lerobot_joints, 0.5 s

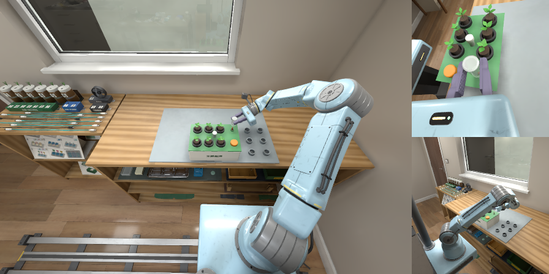R joints 35 54 38 92 8 85 28, 563 60 178, -25 88 -40, 96 28 0, 24. Torso joints 496. Base. Camera 16 187 698, 63 2 -78, 3 -100 0
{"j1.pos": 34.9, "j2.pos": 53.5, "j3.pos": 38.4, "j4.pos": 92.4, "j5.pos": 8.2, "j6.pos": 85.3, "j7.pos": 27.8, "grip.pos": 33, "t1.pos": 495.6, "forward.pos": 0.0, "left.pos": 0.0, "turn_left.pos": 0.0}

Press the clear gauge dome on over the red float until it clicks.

{"j1.pos": 34.5, "j2.pos": 55.7, "j3.pos": 37.5, "j4.pos": 92.7, "j5.pos": 8.5, "j6.pos": 83.4, "j7.pos": 26.7, "grip.pos": 20, "t1.pos": 495.6, "forward.pos": 0.0, "left.pos": 0.0, "turn_left.pos": 0.0}
